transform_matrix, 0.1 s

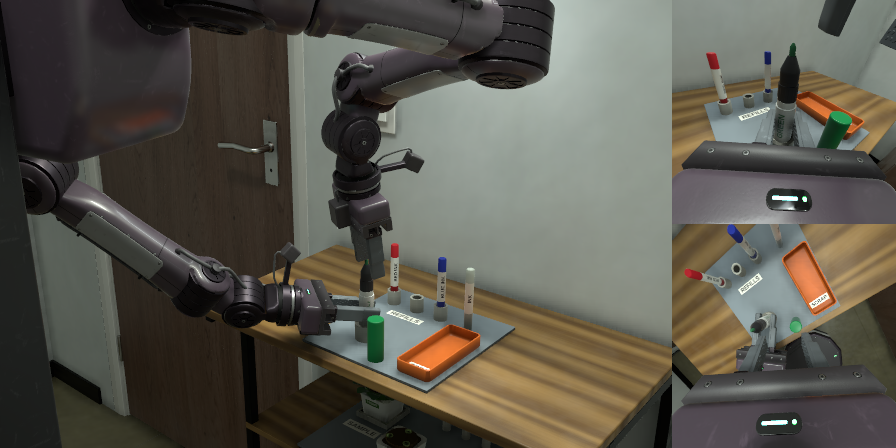R 437 -178 167, 19 -4 -98, -61 -79 -9, 50. L 486 -151 57, 67 -72 -18, -73 -68 0, 23. Base. Camera -541 -726 639, 80 50 -34, 52 -85 -1
right matrix: 0.772 -0.605 0.192 0.437 -0.611 -0.791 -0.035 -0.178 0.173 -0.090 -0.981 0.167; gripper: 0.050
left matrix: 0.116 -0.732 0.671 0.486 -0.132 -0.681 -0.720 -0.151 0.985 -0.005 -0.175 0.057; gripper: 0.023
base: 0.000 0.000 0.000

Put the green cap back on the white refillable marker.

right matrix: 0.847 -0.479 0.229 0.428 -0.487 -0.873 -0.022 -0.184 0.211 -0.093 -0.973 0.160
left gripper: 0.000
